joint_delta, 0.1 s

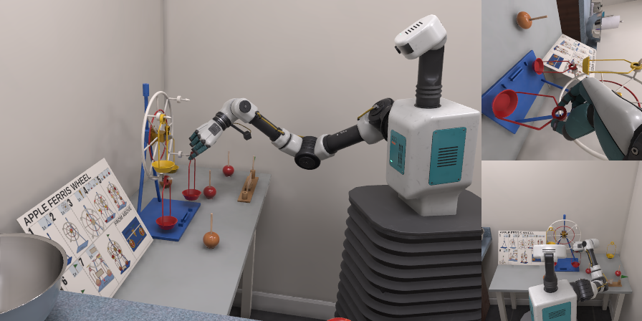R joints 43 40 91 64 -77 -79, 635 -412 208, 65 -21 -73, 33 94 2, 13, tips 16 27 124, 16 65 125, 7 45 63, -10 43 56, -22 42 51. Torso joints 258. Base. Camera 740 1114 738, -17 -93 -34, -99 16 4

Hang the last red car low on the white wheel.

R538476448481489468487t504533487i505469486m500500500r500500500l501499501 B500500500
